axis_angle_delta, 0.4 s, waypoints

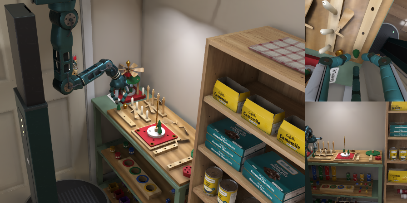R 377 45 104, 0 -1 -100, -99 13 0, 33, tips 0 -25 152, 22 12 153, -22 13 152. Base. Camera -426 -1694 1193, 44 75 -50, 87 -49 4

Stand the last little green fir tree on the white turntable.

position: 0.0 0.0 -0.9; rotation: 0.50 0.45 0.74 0.3; thumb: 0.0 0.0 0.0; index: 0.0 0.0 0.0; middle: 0.1 0.0 0.0
